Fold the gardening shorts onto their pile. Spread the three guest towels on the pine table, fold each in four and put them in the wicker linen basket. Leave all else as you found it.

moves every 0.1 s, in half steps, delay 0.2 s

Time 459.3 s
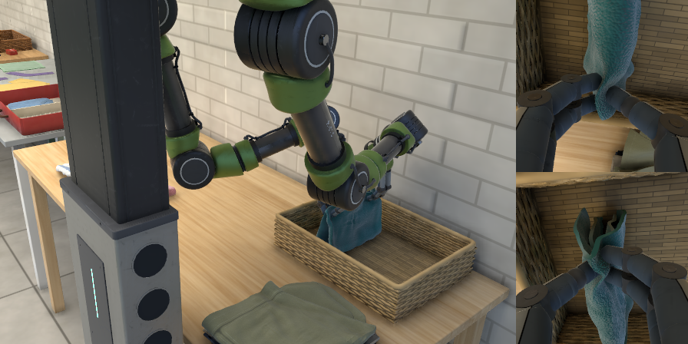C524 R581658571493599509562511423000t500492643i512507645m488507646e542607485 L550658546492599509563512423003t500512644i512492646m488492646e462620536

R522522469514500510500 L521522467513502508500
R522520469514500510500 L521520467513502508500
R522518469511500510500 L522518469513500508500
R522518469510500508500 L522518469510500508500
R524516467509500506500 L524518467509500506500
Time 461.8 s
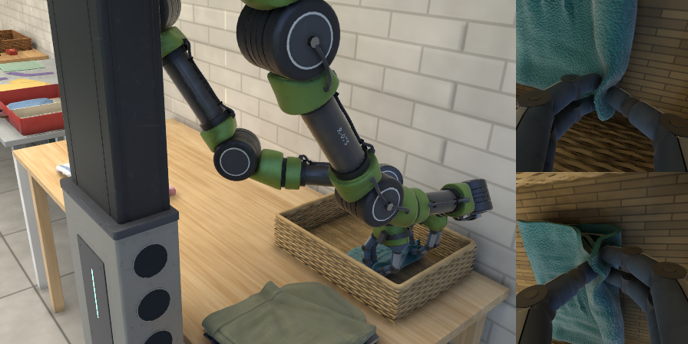C524 R607680539485597519560524424000t500492643i512507645m488507646e554607472 L576680514484597519560524424003t500511644i512491646m488492646e489609526

R515508478490500492500 L513508480492498491500
R511506483491500494500 L511506483493500493500
R508504487494500494500 L508504487493500493500
R504500492495500496500
hold
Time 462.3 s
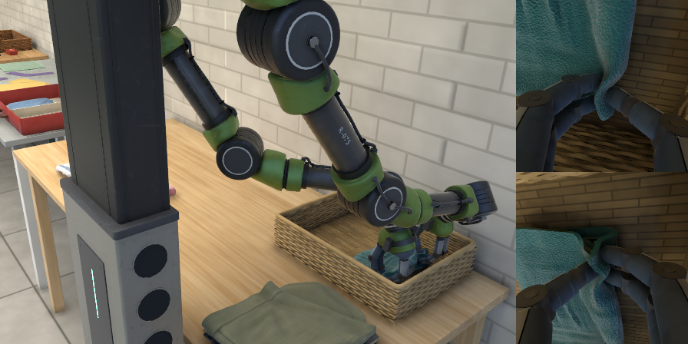C524 R611683534490599512562516423000t500492643i512507645m488507646e555606471 L580683509490599513562516423003t500511644i512492646m488492646e490608525

R499496498499500498500 L497498499
L497498499
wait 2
R499496498496500498500t500519489i500486493m500483491 L499496498496500498500t500479489i500518491m500517491
R499496496494500494500t500506496i500497497m500495496 L499494496494500494500t500492496i500506496m500505496
R499496496490500492500t500491501i500510501m500510500 L501494494490500492500t500506501i500492500m500491500
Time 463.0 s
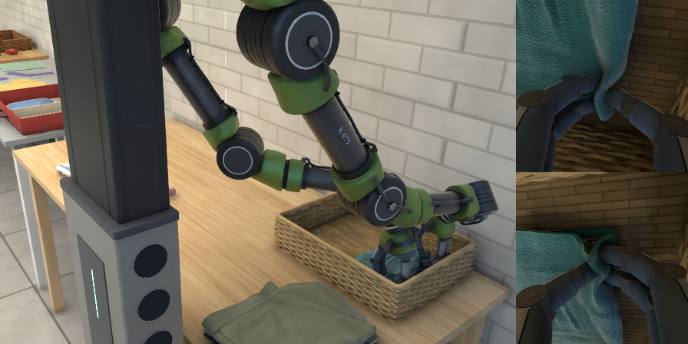C524 R612683533491599511562514423000t500492643i512507645m488507646e555606471 L581683508491599511562514423003t500512644i512492646m488492646e490608525

R501496494489500490500t500485503i500514502m500515501 L503494493489500490500t500511502i500487501m500487501
R501494494489500490500t500484503i500515502m500516501 L503494493489500490500t500513502i500486501m500486501
R501494494489500490500t500487502i500509501m500510501 L501496494489500490500i500490500
R501494494489500490500t500491501i500503500m500503500 L501494494489500490500t500503500i500496500m500496500
R501492494489500490500 L501492494489500490500i500500499m500501500
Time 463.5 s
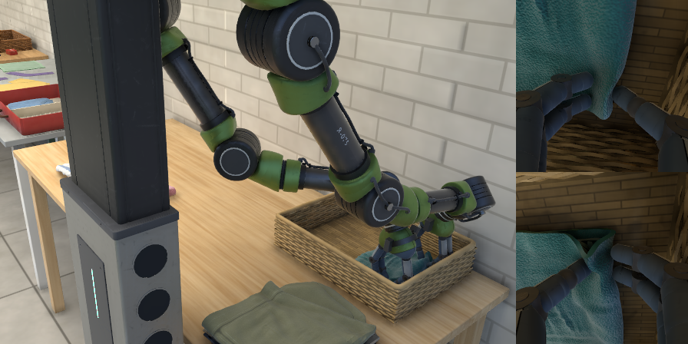C524 R613683532497600504562505422026t500478645i512521647m488521647e553607472 L582683507497600504562505422026t500522645i512479647m488479647e487610527

R501484494489500490500t500498500m500499500 L501482494489500490500i500501500m500501500
R499474496489500490500 L499474496489500490500t500499500m500501500
R499466496489500490500t500503500 L502466496489500490500
R499464496490500492500t500505500 L501466497489500490500
R499472496491500494500 L501474497
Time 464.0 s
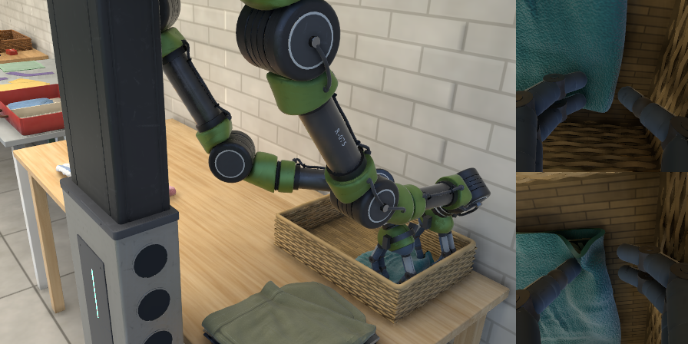C524 R614680530503600496562495422034t500472646i512522647m488522647e550608472 L583680506503600496562495422029t500524645i512478646m488478647e484612528

hold
hold
hold
L497496499
hold
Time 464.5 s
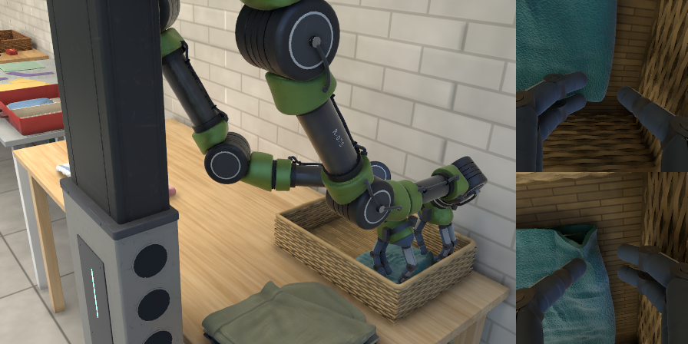C524 R614677530507599492562489422029t500476646i512522647m488522647e550609472 L583677505507599492562490422028t500523645i512478646m488478647e482612528

R497496502
hold
hold
R496496501
hold
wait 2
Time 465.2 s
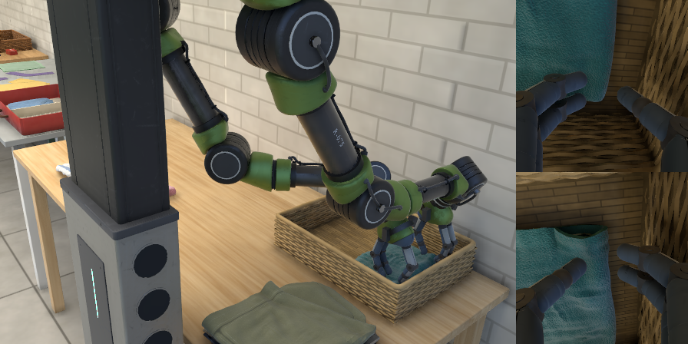C524 R614677530507599492562489422029t500476646i512522647m488522647e550609473 L583677505507599492562490422028t500523645i512478646m488478647e482612528

R497484502t500496500i500504500m500504500 L495484503500502500500t500504500i500496500m500496500
R493470504501500502500t500494500i500506500m500506500 L492470505t500506500i500494500m500494500
R489452509i500505500 L488454510m500495500
R483442514502500503500 L482444517
R477440520 L475442521501500502500
R474446522504502502500 L470446524
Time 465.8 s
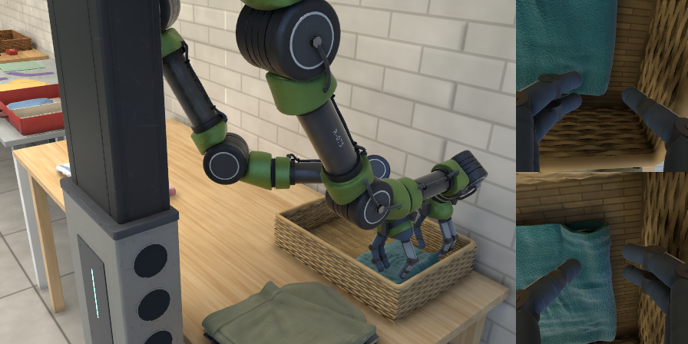C524 R613671531506600492562490422040t500471646i512527647m488528647e549609473 L582671506507599492561490422039t500529645i512472647m488473647e481613529

R469454525 L466454525504500502500
R465458527504502502500 L460458526
R459462532504502502500 L451464527504500502500
R451464535504500502500 L445466529504500502500
R446470538504500502500 L437472532505500504500
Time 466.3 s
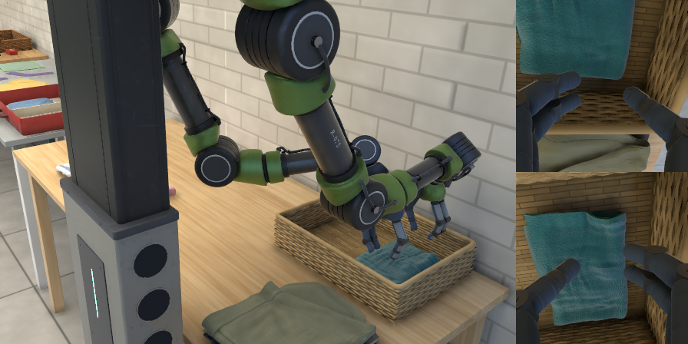C524 R607661537504600495561493421040t500471646i512528647m488528647e546610473 L575661512506600494562492422040t500529645i512472647m488472647e475616530

R443476540504498502500 L434476531505500504500
R448484537 L441484527503500505500
R457488529502498503500 L452490522
R473492518 L469494515502500503500
hold
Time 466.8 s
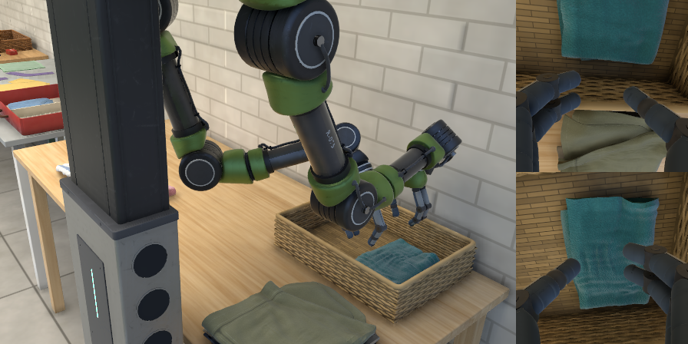C524 R596657544503600497562496422040t500471646i512528647m488528647e542611475 L563657518503600496562495422040t500529645i512472647m488472647e465619532

hold
hold
hold
hold
hold
hold
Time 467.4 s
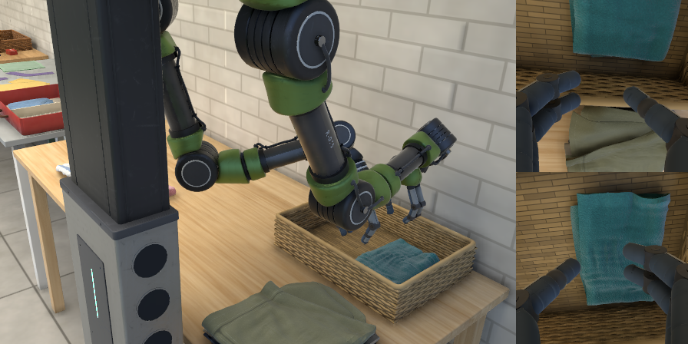C524 R595657546502600497562497422040t500471646i512528647m488528647e541611475 L561657519502600497562496422040t500529645i512472647m488472647e464619532

L497496499
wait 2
B499502500
B498507500
B496513500
R494496502 B494520500
B492527500
L492496503 B489534500
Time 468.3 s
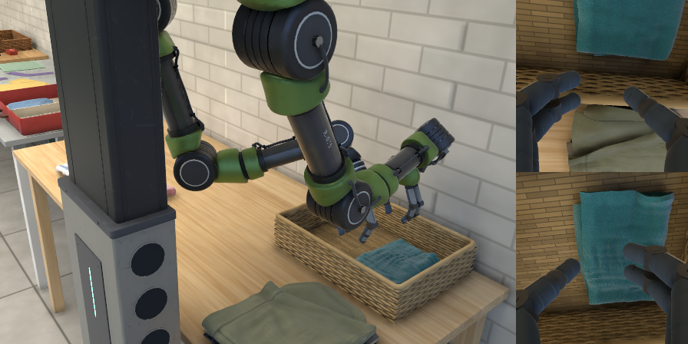C524 R592657547501600497562497422040t500471646i512528647m488528647e537611478 L558657521502600497562497421040t500529645i512472647m488472647e460619535

B487539499
B486545499
B485550499
B483555500
B481558500
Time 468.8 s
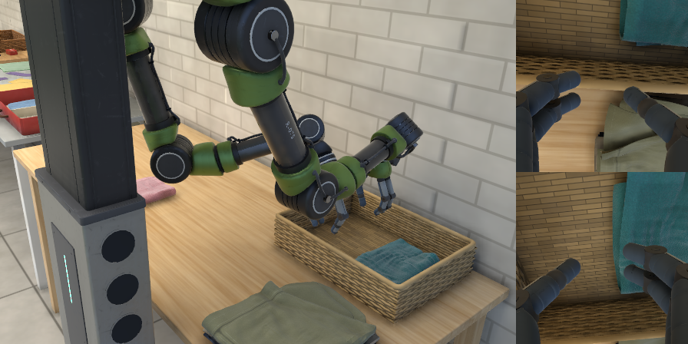C524 R574657559502600497562497422040t500471646i512528647m488528647e518611491 L540657533502600497562497421040t500529645i512472647m488472647e440619548

B480562499
B480565499
B479567499
B479569500
B478570500
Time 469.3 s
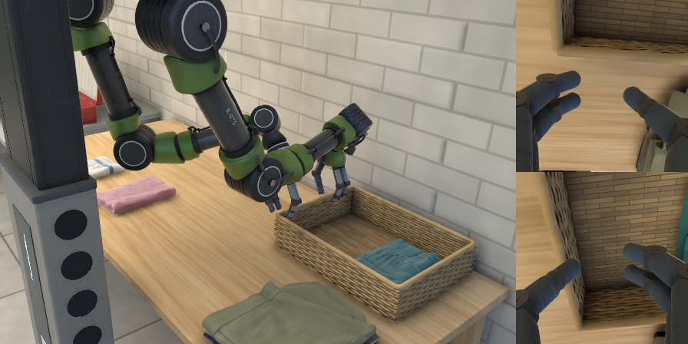C524 R545657578502600497562497422040t500471646i512528647m488528647e488611510 L511657552502600497562497421040t500529645i512472647m488472647e411619567

B478570499
B478569499
B479568499
B479565500
B480563499
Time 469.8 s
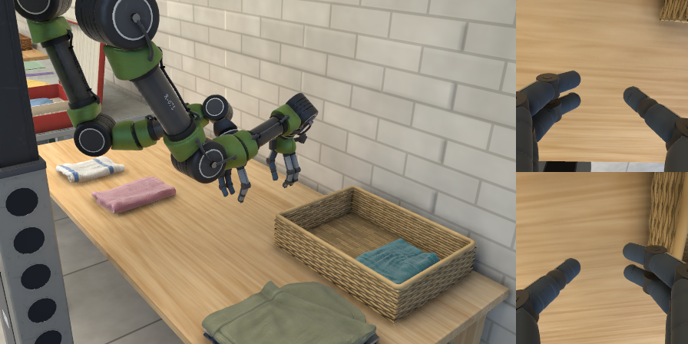C524 R513657600502600497562497422040t500471646i512528647m488528647e456611532 L479657574502600497561496421040t500529645i512472647m488472647e379619589

B481560499
B483556499
B484551500
B486546500
B487541500
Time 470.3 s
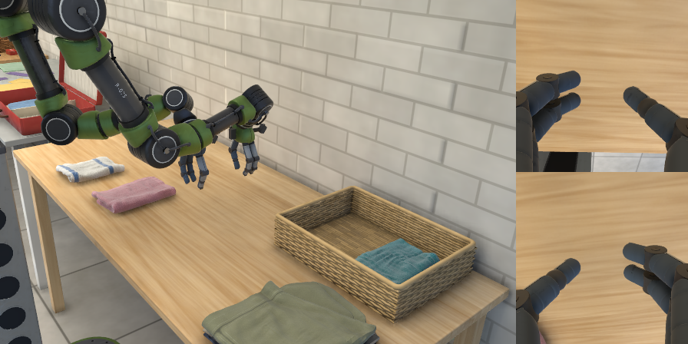C524 R487657617502600497562496421040t500471646i512528647m488528647e434611547 L453657591502600497561496421040t500529645i512472647m488472647e357619605

B489535499
B491529499
B493522500
B495515500
B497508500
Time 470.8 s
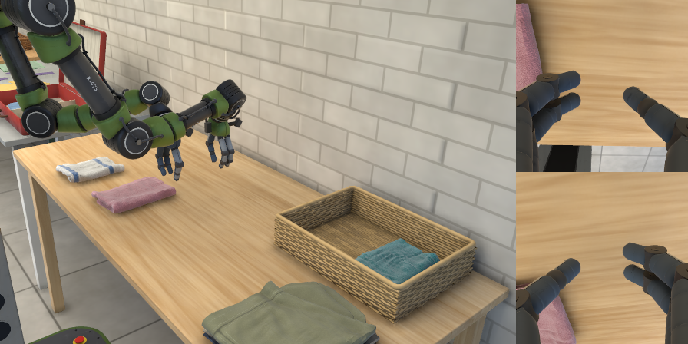C524 R469657630502600497562496421040t500471646i512528647m488528647e415611560 L435657604502600497561496421040t500529645i512472647m488472647e339619617

hold
hold
hold
hold
hold
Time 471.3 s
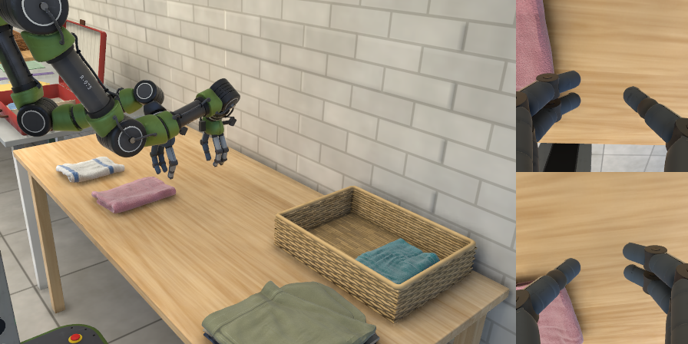C524 R466657632502600497562497421040t500471646i512528647m488528647e412611562 L431657606502600497561496421040t500529645i512472647m488472647e335619620

hold
R487498502t500496500i500504500m500504500 L488500500t500504500i500496500m500496500
R479502502501500502500 L481504500501500502500
R466508503504498502500 L468508502504498502500
R456512505504498502500i500502500 L459510503505498504500m500498500
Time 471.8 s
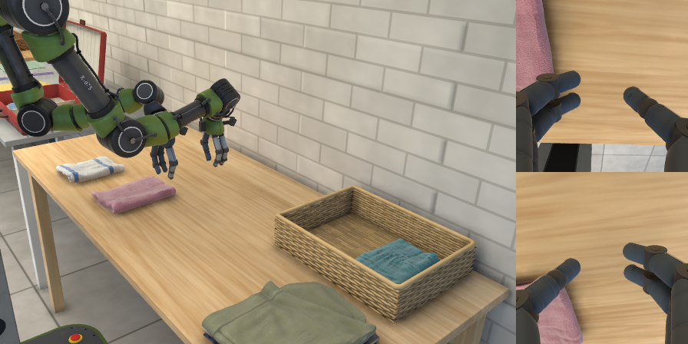C524 R465657632502600497562497421043t500469646i512529647m488530647e411612562 L431657606502600497561496421043t500531645i512470647m488471647e334620620

R444516506505498504500 L450516504505498504500
R438518507505498504500 L445520503505498504500
R434522505506498506500 L442522502506498506500
R436524504508498504500 L442524502506498506500
R435526502508498504500 L442526502508498504500
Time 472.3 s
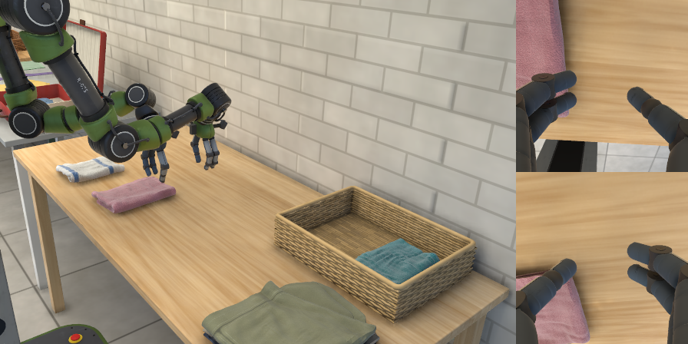C524 R455661633499600500563501422048t500467646i512532647m488532647e405615558 L422661607500600500562501422048t500533645i512468647m488468647e325621619

R436528501508498504500 L443528501508496504500
R438528500508498504500 L444528498508496504500
R440528499509498506500 L446528497509496506500
R440530496509498506500 L446532497509498506500
R440532496509498506500 L447532496509496506500
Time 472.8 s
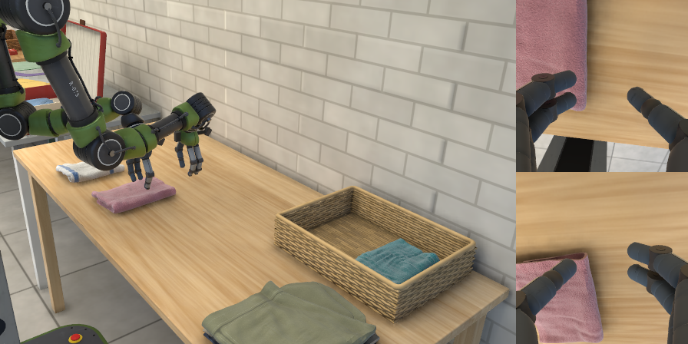C524 R441667634496600506564507423048t500467646i512532647m488532647e397618552 L410667607496600506564507423048t500533645i512468647m488468647e314622619

R442534495509496506500 L447534496507496507500
R442536492507496507500 L449536495506498506500
R447536492506496506500 L453536495506498506500
R452532493506498506500 L458534494508498504500
R462526494507498503500 L467526493
